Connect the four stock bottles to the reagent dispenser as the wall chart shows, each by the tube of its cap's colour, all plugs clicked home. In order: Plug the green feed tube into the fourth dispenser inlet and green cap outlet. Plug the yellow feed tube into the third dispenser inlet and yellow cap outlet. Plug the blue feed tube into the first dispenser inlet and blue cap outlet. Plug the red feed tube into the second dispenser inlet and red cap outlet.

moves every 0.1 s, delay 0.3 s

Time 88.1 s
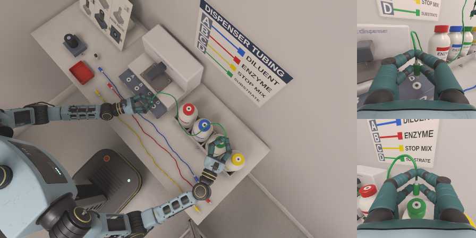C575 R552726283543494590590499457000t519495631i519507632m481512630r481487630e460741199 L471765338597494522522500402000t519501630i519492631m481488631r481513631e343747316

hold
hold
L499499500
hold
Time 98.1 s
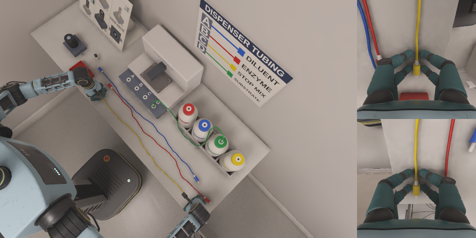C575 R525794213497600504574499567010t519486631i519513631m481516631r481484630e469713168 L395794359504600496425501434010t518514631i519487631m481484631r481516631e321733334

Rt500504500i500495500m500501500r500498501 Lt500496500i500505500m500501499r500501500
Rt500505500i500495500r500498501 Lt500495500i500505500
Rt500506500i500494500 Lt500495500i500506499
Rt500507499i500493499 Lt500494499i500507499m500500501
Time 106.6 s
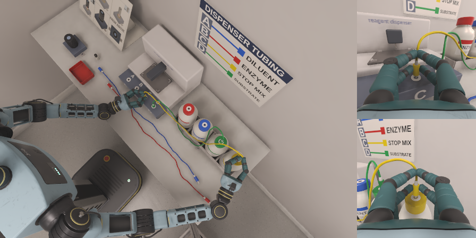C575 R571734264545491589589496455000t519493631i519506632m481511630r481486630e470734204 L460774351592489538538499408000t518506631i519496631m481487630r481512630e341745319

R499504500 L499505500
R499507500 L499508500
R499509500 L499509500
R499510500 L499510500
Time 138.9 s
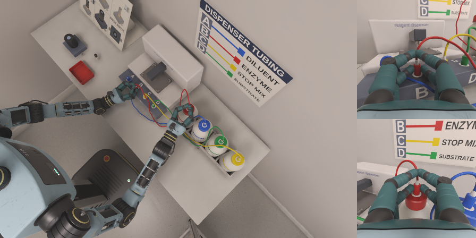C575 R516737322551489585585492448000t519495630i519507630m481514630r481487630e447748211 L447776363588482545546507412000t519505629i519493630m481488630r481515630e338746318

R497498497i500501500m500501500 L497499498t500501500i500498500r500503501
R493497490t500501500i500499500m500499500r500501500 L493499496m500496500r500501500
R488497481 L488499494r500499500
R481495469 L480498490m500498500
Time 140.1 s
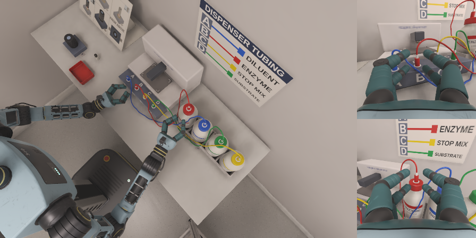C575 R505733304552499585585494448024t519480631i519520631m481520631r481480631e435750195 L434775357588484545546506412024t519521631i519480631m481478631r481521631e321746314

R493484487481501515500 L488493492492501511500
R493484488482500514500 L490493493493501510500
R494485490484500512500 L490493494493501509500
R495486492487500509500 L491494495495500506500
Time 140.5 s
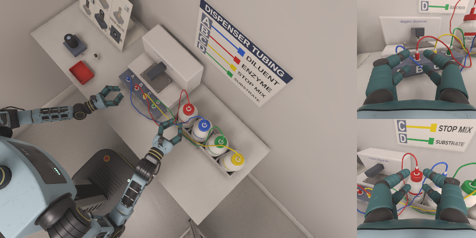C575 R502729299551525582585497448024t519480631i519520631m481520631r481480631e437750196 L427773353589498546546503411024t519521631i519480631m481480631r481521631e311744308

R496488493491500507500 L492495496496500505500
R497492496494500504500 L494497497
hold
hold
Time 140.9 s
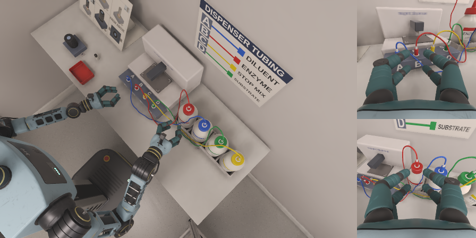C575 R500724295546546576586499448024t519480631i519520631m481520631r481480631e446748203 L424772351589512545545500411024t519521631i519480631m481480631r481521631e308746295

hold
hold
hold
hold
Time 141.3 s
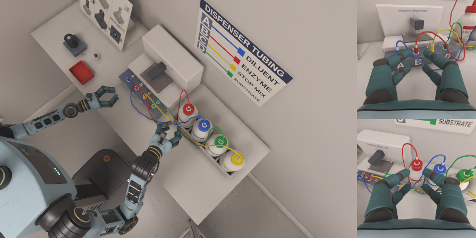C575 R500723294545551573586499448024t519480631i519520631m481520631r481480631e450747205 L423771351588515544545500411024t519521631i519480631m481480631r481521631e309747289

hold
hold
hold
hold
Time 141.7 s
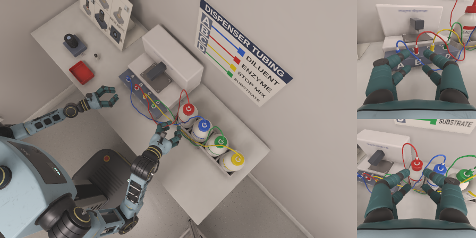C575 R500723294545552573586499448024t519480631i519520631m481520631r481480631e450747205 L423771351588515544545500411024t519521631i519480631m481480631r481521631e309747289

hold
hold
hold
hold
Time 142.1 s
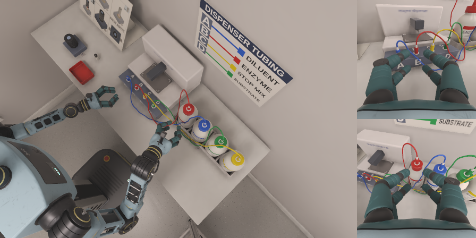C575 R500723294545552573586499448024t519480631i519520631m481520631r481480631e450747205 L423771351588515544545500411024t519521631i519480631m481480631r481521631e309747289

done
